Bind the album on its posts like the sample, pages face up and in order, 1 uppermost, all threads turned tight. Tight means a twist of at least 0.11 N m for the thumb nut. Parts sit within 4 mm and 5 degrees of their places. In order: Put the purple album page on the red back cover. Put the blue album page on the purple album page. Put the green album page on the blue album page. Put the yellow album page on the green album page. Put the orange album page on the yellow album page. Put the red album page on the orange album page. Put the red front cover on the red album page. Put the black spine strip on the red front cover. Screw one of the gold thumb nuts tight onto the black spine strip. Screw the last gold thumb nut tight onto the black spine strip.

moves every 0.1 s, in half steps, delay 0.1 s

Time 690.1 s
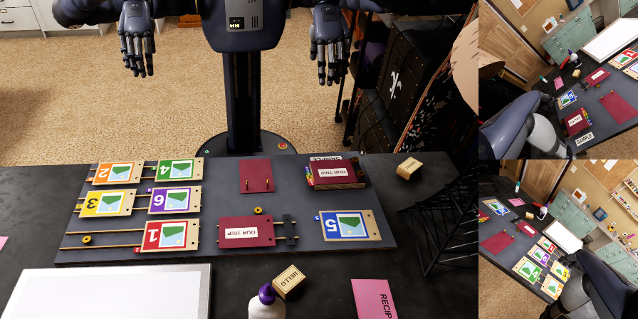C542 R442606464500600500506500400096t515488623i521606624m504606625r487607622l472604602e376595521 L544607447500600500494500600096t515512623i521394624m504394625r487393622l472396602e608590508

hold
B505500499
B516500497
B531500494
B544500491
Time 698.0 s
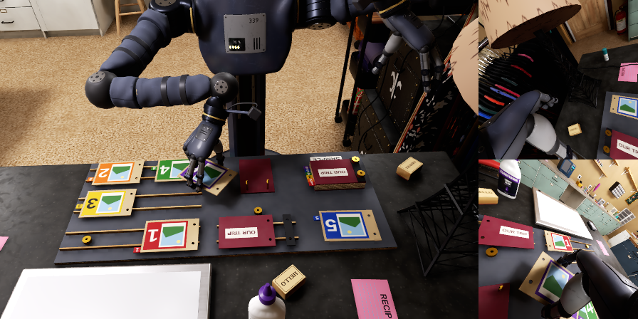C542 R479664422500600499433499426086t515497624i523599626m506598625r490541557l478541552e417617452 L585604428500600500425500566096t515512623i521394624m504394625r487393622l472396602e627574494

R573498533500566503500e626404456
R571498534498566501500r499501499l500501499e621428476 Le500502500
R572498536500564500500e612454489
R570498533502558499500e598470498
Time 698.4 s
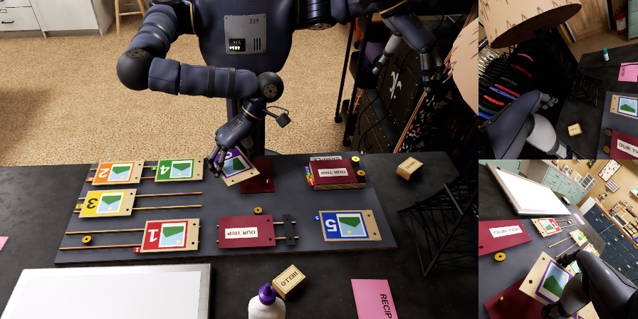C542 R495664429497600499406497467086t515497624i523599626m506598625r490542556l478542551e443601446 L585604428500600500425500566096t515512623i521394624m504394625r487393622l472396602e627574494

R565502534503548500500e593470505
R559512542510524502500e603408523
R534516534510510502500e619342554
R502502499497518500500e613338580
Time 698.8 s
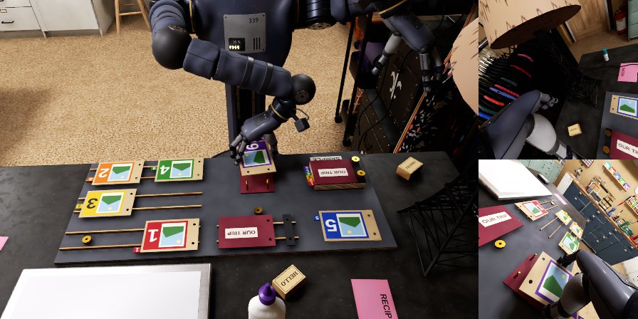C542 R507666437496600504401496488086t515497624i523599626m506598625r490542556l478542551e460591448 L585604427500600500425500566096t515512623i521394624m504394625r487393622l472396602e627574494

R489490478492518496500e565406558
R493494485496508495500e511476517
Re492506494
hold
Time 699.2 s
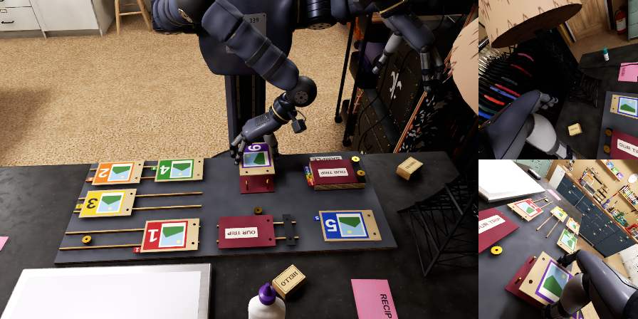C542 R506666434498600500400498498086t515497624i523599626m506598625r490542556l478542551e474570458 L585604428500600500425500566096t515512623i521394624m504394625r487393622l472396602e627575495

Re489510491
hold
Re492508494
hold
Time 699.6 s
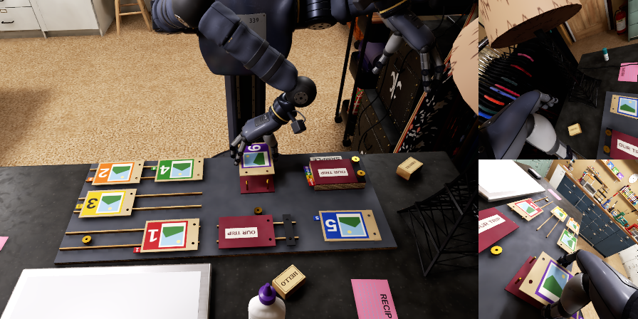C542 R506665434498600500400498498086t515497624i523599626m506598625r490542556l478542551e473571457 L585604428500600500425500566096t515512623i521394624m504394625r487393622l472396602e627575494

hold
hold
R501502492501502502500
R500504482503502503500e497522490
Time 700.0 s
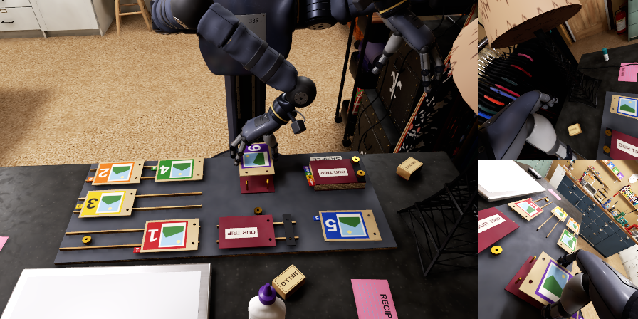C542 R506666433497600500400497498086t515497624i523599626m506598625r490542556l478542551e473573457 L585604428500600500425500566096t515512623i521394624m504394625r487393622l472396602e627575494

R500506482e494526487
R501508483501500502500e495526488
R501506489e495520491
R500506497e494516492
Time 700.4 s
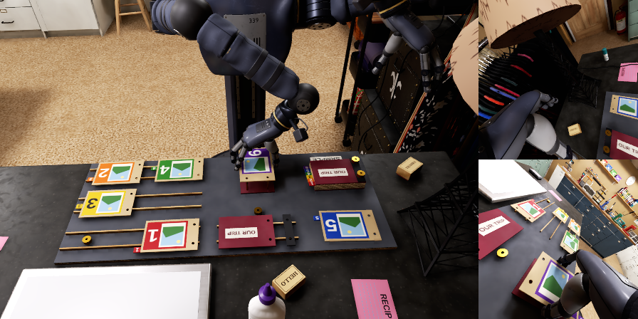C542 R506667430496600502400496498086t515497624i523599626m506598625r490542556l478542551e472578454 L585604428500600500425500566096t515512623i521394624m504394625r487393622l472396602e627574494

R500508500e494516492
R498510501e494516492
R498512501e494518492
R500516500e495524491
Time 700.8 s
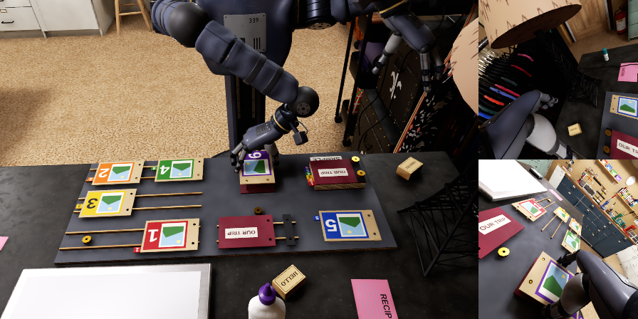C542 R506669430496600502400496498086t515497624i523599626m506598625r490542556l478542551e470582452 L585604428500600500425500566096t515512623i521394624m504394625r487393622l472396602e627575494

R500520500e495526491
R500518500e496524493
R498518501e495522494
R498518501e495522494
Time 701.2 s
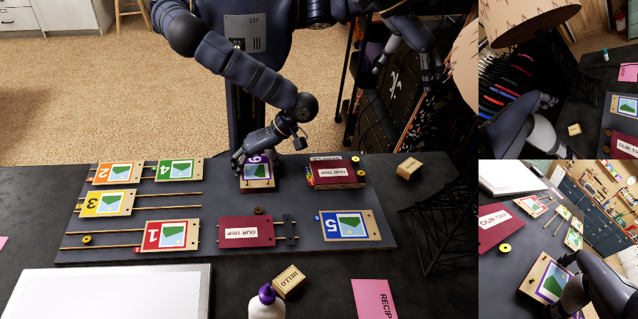C542 R506673430496600502400496498086t515497624i523599626m506598625r490542556l478542551e469586451 L585604428500600500425500566096t515512623i521394624m504394625r487393622l472396602e627574494

R500512500e495520494
R499506498e495518494
R500502500e493516495
Re493518495
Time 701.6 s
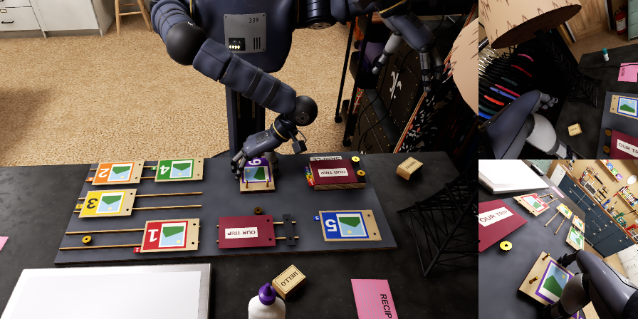C542 R506675430496600502400496498086t515497624i523599626m506598625r490542556l478542551e468590450 L585604428500600500425500566096t515512623i521394624m504394625r487393622l472396602e627574494

hold
Re497512497
hold
hold
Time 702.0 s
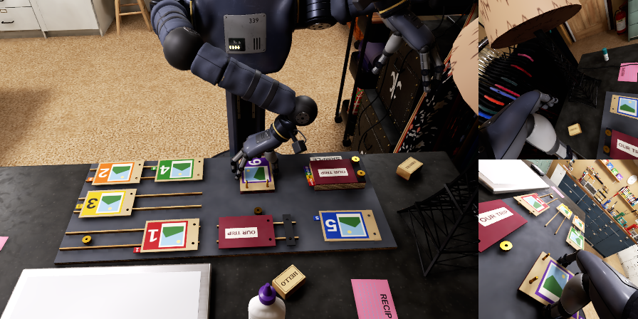C542 R506675430496600502400496498086t515497624i523599626m506598625r490542556l478542551e466593449 L585604428500600500425500566096t515512623i521394624m504394625r487393622l472396602e627575494

R500500500501490502500e497512497
R502500499501478502500e488518495
R502500499500464500500e481520493
R502498496500452500500e472522492
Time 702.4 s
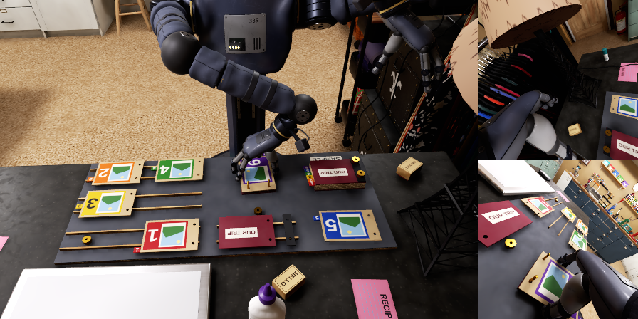C542 R506675429496600502402496483086t516497624i523599626m506597625r490542556l478542551e463596448 L585604428500600500425500566096t515512623i521394624m504394625r487393622l472396602e627574494

R502498496500446500500e467528492
R502498496498444501500e459534492
R502500496498444501500t498511501m500492501r500501500e459534492
R502500496500444500500
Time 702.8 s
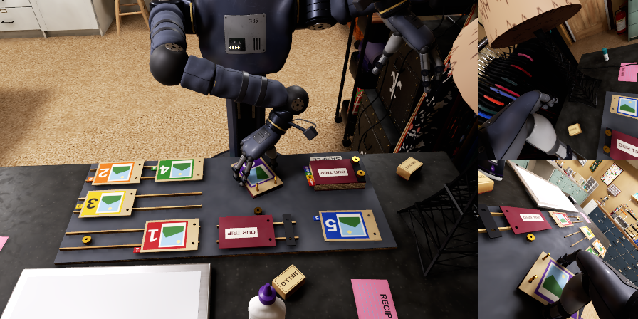C542 R507675428495600500414496448086t516497624i523599626m506597625r490542556l478542551e457601447 L585604428500600500425500566096t515512623i521394624m504394625r487393622l472396602e627575494

R502500496500444500500
R502500496500444500500
R503500497499444498500e460488500
R500500497499444498500
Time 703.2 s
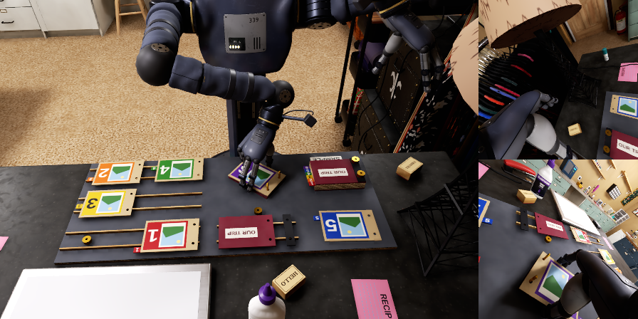C542 R507675427496600498444496417086t515497624i523599626m506598626r490543556l478542551e449601446 L585604428500600500425500566096t515512623i521394624m504394625r487393622l472396602e627574494

R500500497500444500500
R500498497500444500500
R499500498500446500500
R499502498500450500500
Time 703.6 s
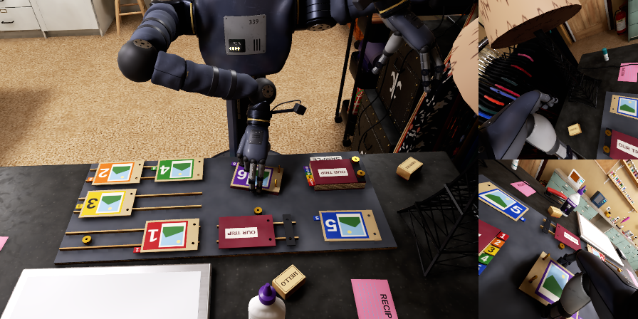C542 R507675427497600496483496401086t516497624i523599626m506597626r490543556l478542551e440598446 L585604428500600500425500566096t515512623i521394624m504394625r487393622l472396602e627575494

R500502497500462500500
R500502500500476500500e484490503
R500502500500488500500t497511501i501497501m500492500
hold
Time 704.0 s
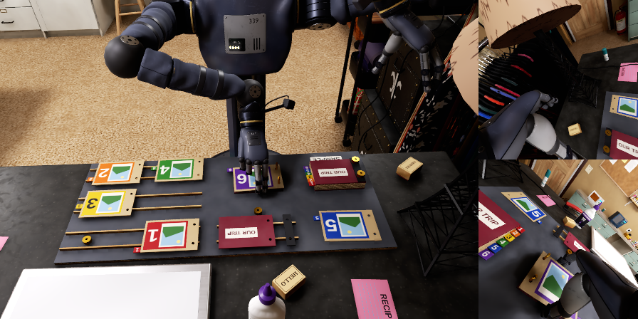C542 R507675426498600496508496400086t516497624i523599626m506597626r490543556l478542551e432596447 L585604428500600500425500566096t515512623i521394624m504394625r487393622l472396602e627575494

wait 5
Rt498505501i500498501m500496500
Rt500501500i499500500m500499500
Rt500499500i500502500m500502500
Rt500498500m500503500
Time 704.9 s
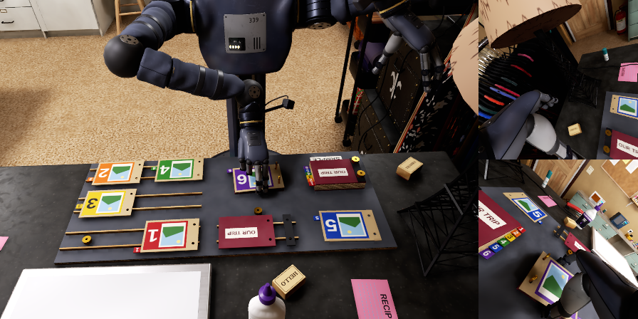C542 R508675426498600496509496400087t515496624i524599626m506598626r490543556l478542551e432595447 L585604428500600500425500566096t515512623i521394624m504394625r487393622l472396602e627574494

R500502500499498498500t500497500m500503500
hold
Rt500497500
R498502501i500499501
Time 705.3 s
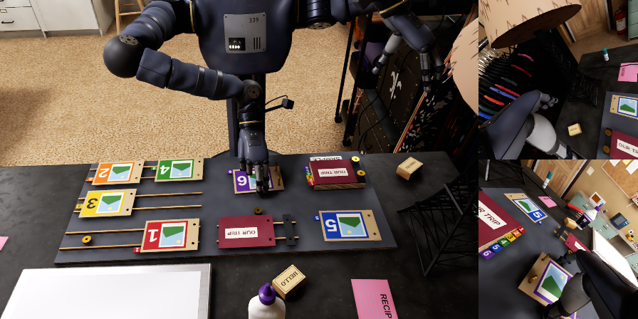C542 R508675426499600496510496401091t516495624i524601626m506601626r490543556l478542551e432595447 L585604428500600500425500566096t515512623i521394624m504394625r487393622l472396602e627574494

Rt500497499i500497501
Rt499497499
R498494501t499496499
R498480501
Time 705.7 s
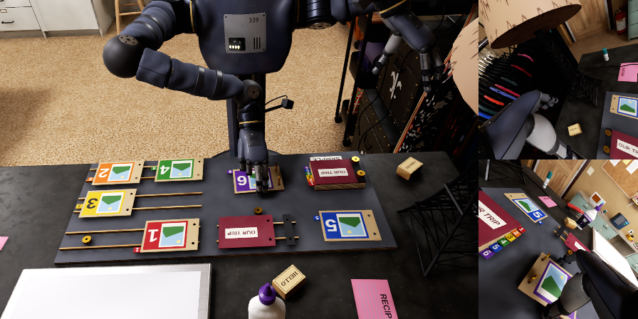C542 R507675426499600496510496401092t516493624i524598627m506601626r490543556l478542551e431595447 L585604428500600500425500566096t515512623i521394624m504394625r487393622l472396602e627574494

R500462500t500499500
R501448502t500499500i500503499m500501500r500500503l501498502
R502448499i500504499r500499504l500499502e495464507
R502460499t499500500i500505498r500498507l500499504
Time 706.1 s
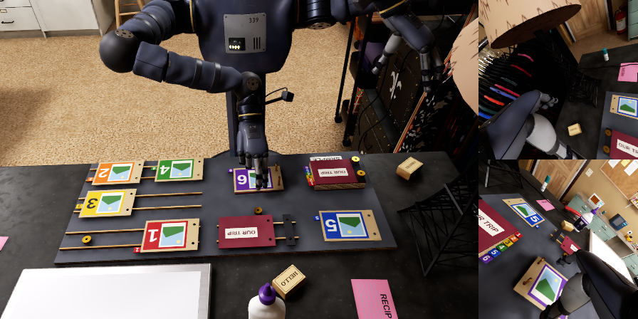C542 R507668426499600495510495401094t515491624i524597627m506601626r490542557l478542551e430591448 L585604428500600500425500566096t515512623i521394624m504394625r487393622l472396602e627574494

R500474500t500501500l500499503
Rr500501504l501498504
Rr500500502l501498503
R500500500r500500502l501499504
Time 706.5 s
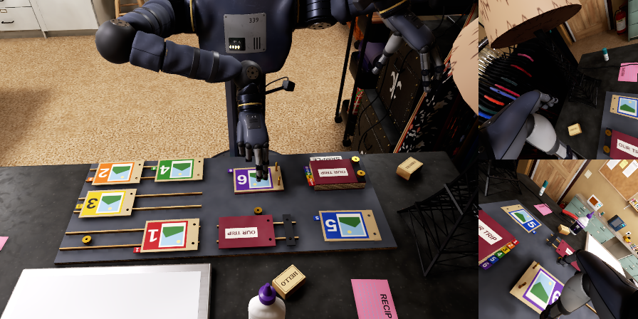C542 R507662426499600495510495401094t515491624i523598627m506602626r490541564l478539556e429587449 L585604428500600500425500566096t515512623i521394624m504394625r487393622l472396602e627574494

Ri500505498l501500502
hold
Rt500499500i498506498m499484498
Rt500498500i495507498m499457484
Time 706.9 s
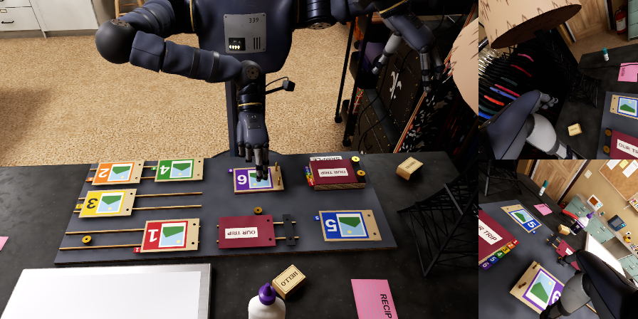C542 R508662426499600495510495401093t515491624i523598627m506599626r490541565l479539559e429587449 L585604428500600500425500566096t515512623i521394624m504394625r487393622l472396602e627574494

Rt500497499i493507497m500446461
Rm501461454r500499501l500500501
Rm501484466
Ri499501500
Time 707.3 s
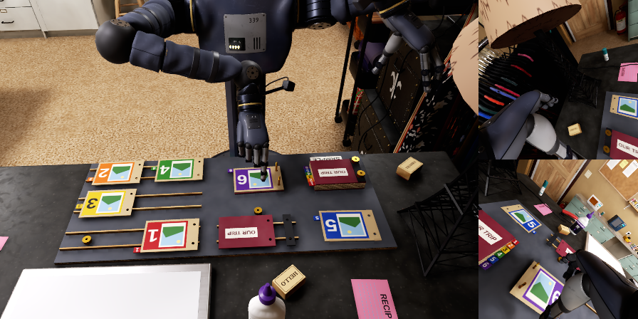C542 R508662426499600495510495401072t515488623i516605624m506544580r490540566l479539559e429587449 L585604428500600500425500566096t515512623i521394624m504394625r487393622l472396602e627574494

Rm500499495
hold
hold
R511500488500502500500t500510501i499496501
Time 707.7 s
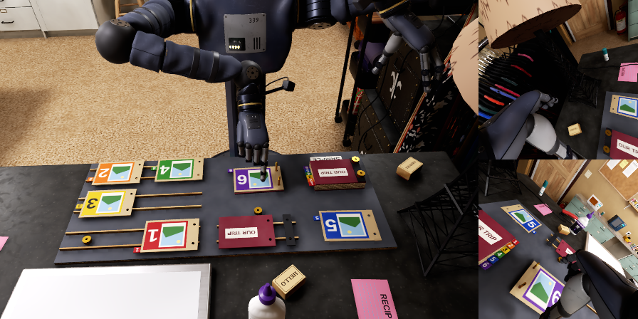C542 R508662426499600495510495401072t515488623i516606624m506543575r490540566l479539560e429587449 L585604428500600500425500566096t515512623i521394624m504394625r487393622l472396602e627574494

R525500474t500516501i499489502
R540500458503504500500t500517497i500489501
R553498445503506500500t500514491i500487496
R562498434502506499500t501513484i500489492e564510492
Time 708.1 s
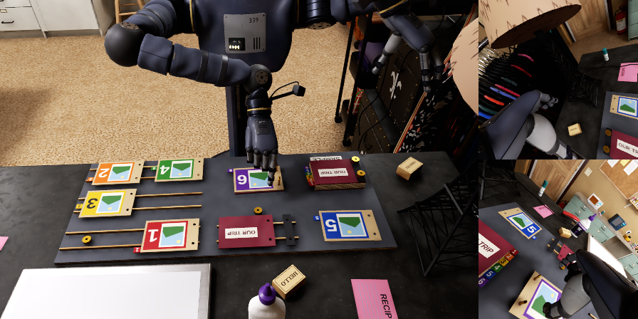C542 R516662418498600497507497400046t515507621i515592625m506543575r490540566l479539560e438589447 L585604428500600500425500566096t515512623i521394624m504394625r487393622l472396602e627574494

R567498430502508499500t501509486i501487482e574512495
R567498427502508499500t501511491i501489486e574518498
R568500426500506497500t500511496i501490491e575536499
R567508430500506497500t500507499i501490498e572564502
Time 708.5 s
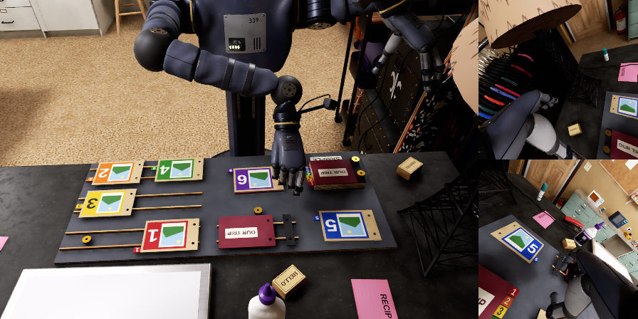C542 R531661402499600499501499400024t517521607i516576608m506543575r490540566l479539560e454594447 L585604428500600500425500566096t515512623i521394624m504394625r487393622l472396602e627574494

R558518438500506497500t500502500i501495500e569582504
R536540459i500495500e549582508
R517556480500502500500i500497500e528578511
R505552493t500501500e511562509
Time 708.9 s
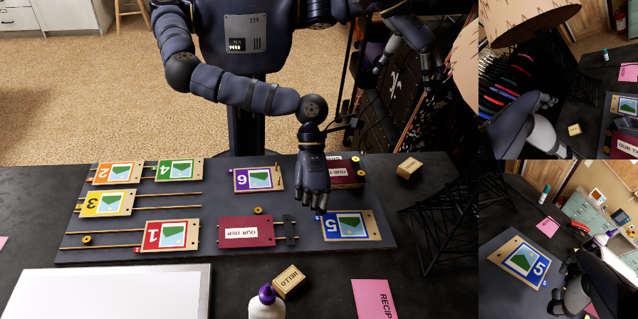C542 R540669392500600501498501400018t517523607i517569608m506543575r490540566l479539560e466611449 L585604428500600500425500566096t515512623i521394624m504394625r487393622l472396602e627574494

R499538498t500504500e502546506
R499518498t501504498i501495498m500500499r500500499l500500499e500524503
R500508500t501502500i500499500m501500500r500501500l500501500
Rt501503499i501495499m500500499r500500499l500500499
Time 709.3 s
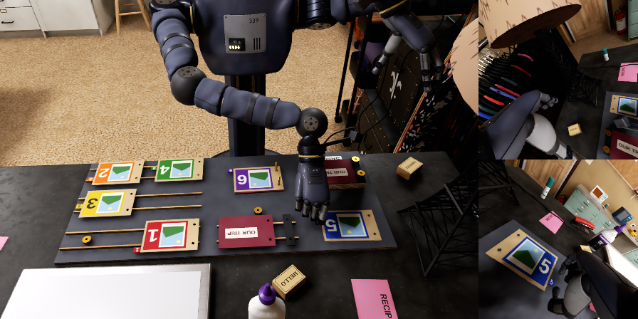C542 R540675392500600500498500400013t517527606i518565607m506543574r490540566l479539559e466617450 L585604428500600500425500566096t515512623i521394624m504394625r487393622l472396602e627575494

Rt500500501i500502501m500500501r500500501l500500501
hold
hold
hold
R498510501r500500499
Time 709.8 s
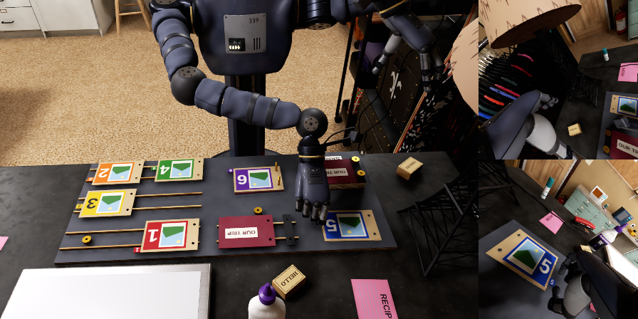C542 R540675392500600500498500400013t517527607i518567608m506543575r490540567l478539560e466617450 L585604428500600500425500566096t515512623i521394624m504394625r487393622l472396602e627575494

R498522501
R500526500
R500524500
hold
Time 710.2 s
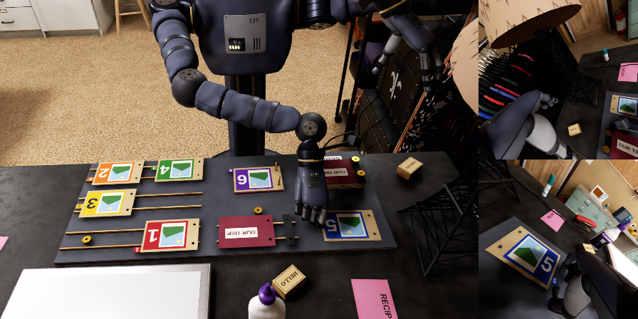C542 R540678392500600500498500400013t517527607i518567608m506543575r490540566l478539560e466620450 L585604428500600500425500566096t515512623i521394624m504394625r487393622l472396602e627575494

hold
Rt500504500i500496500
Rt500505500i500495500
hold
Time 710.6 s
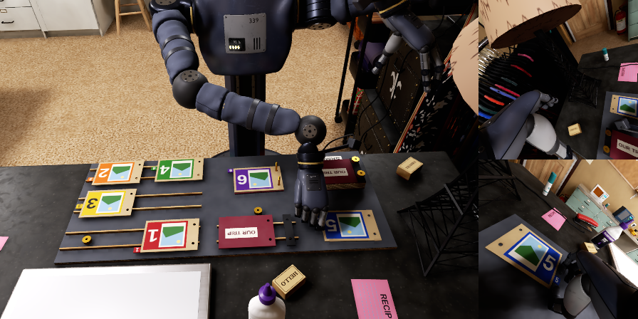C542 R540680392500600500498500400010t517529607i518565607m506543575r490540566l478539560e467620450 L585604428500600500425500566096t515512623i521394624m504394625r487393622l472396602e627575494

R501502502i500495501
hold
Rt500502500i500495500
R500504503500500500500i501495500
Rt501503500i501495500
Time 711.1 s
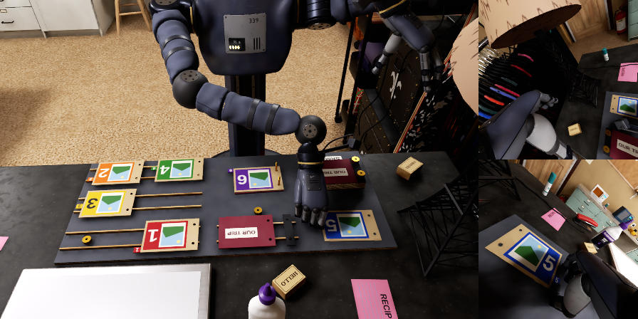C542 R540680392500600500498500400004t517533607i518560608m506543575r490540566l478539560e467620450 L585604428500600500425500566096t515512623i521394624m504394625r487393622l472396602e627575494

Rt500503500i500495500
Rt500499499i500499499
Rt501503497i501496497m500500498r500500499l501500499
Rt501503497r500500498l501500498
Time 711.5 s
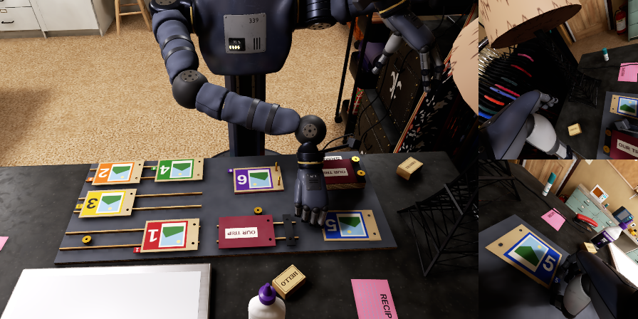C542 R540680392500600500498500400003t517533606i518558607m506543574r490540566l479539560e466620450 L585604428500600500425500566096t515512623i521394624m504394625r487393622l472396602e627575494

R500502500m500500497
Rt500504498i500495498r500501498l500500498
Rt500505498i500494498m500500498r500501498
R500500500t500506498m500501498r500501498l500501498
R500490500t500506497i501493497
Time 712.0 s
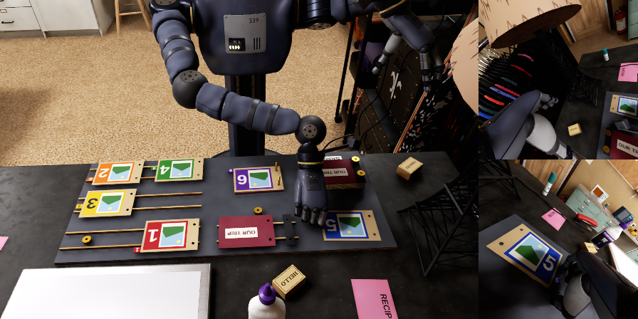C542 R540680392500600500498500400003t518533606i518558608m506543571r490541563l479539557e466620450 L585604428500600500425500566096t515512623i521394624m504394625r487393622l472396602e627575494

R500478500t501507496i502492496m500500498r500500499
R500468500t501508496r500500499l500500499
R500466500
R500468500t500510495i501491495m500500499r500500499l500500499
